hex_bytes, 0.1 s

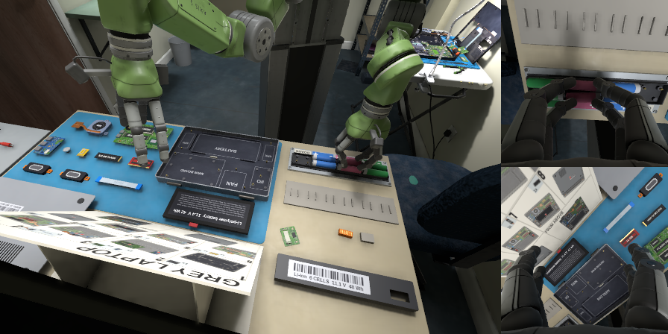R -210 309 338, -17 96 -21, -55 9 83, 126, tips 18 -74 147, 18 74 147, -18 74 147, -18 -74 147. L 280 468 420, -1 100 -9, -98 1 18, 24, tips 18 20 147, 18 -20 147, -18 -19 146, -18 20 146. Base. Camera 1337, 0 76 64, 100 -1 0

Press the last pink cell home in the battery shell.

8008008008008008000008008008008008008008008008008008008007F88028348047FE808CE1800800800800800800800800800800800800800800800
